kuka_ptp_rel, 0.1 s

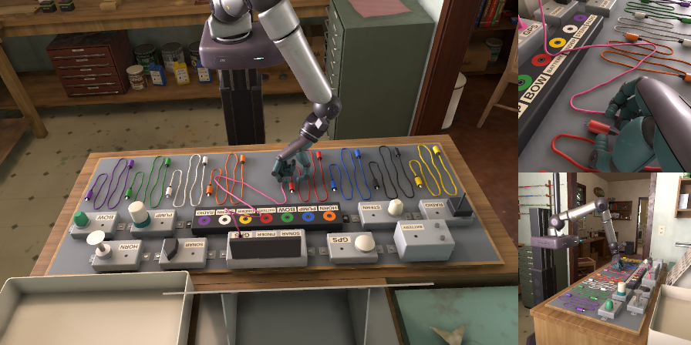R joints -20 68 23 94 93 -66 24, 530 171 928, 53 4 -85, 0 -100 -5, 12, tips 18 28 106, 17 66 107, 6 43 74, -10 40 66, -21 39 60. Torso joints 864. Base. Camera 1314 123 1708, -73 -4 -68, 0 100 -6

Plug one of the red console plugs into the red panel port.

PTP_REL {A1 -0.11, A2 0.60, A3 -0.18, A4 -0.37, A5 -0.25, A6 0.14, A7 0.24}
GRIP(11.8)
